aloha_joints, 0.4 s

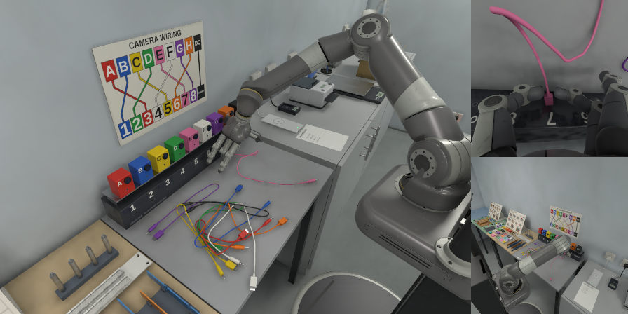R joints 27 56 51 96 -68 44 -71, 701 128 885, 24 16 -96, -29 95 9, 16, tips 0 -22 158, 30 100 174, 0 18 161, -30 99 174. Torso joints 772. Base. Camera 1 725 1558, 59 -54 -60, -67 -75 1
[0.478, 0.971, 0.893, 1.678, -1.192, 0.775, -1.234, 0.11, 0.000, -0.022, 0.158, 0.030, 0.100, 0.174, 0.000, 0.018, 0.161, -0.030, 0.099, 0.174, 0.772, 0.000, 0.000, 0.000]

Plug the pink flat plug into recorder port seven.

[0.468, 0.979, 0.884, 1.676, -1.195, 0.768, -1.223, 0.00, 0.000, -0.014, 0.158, 0.030, 0.125, 0.157, 0.000, 0.008, 0.161, -0.030, 0.124, 0.157, 0.772, 0.000, 0.000, 0.000]
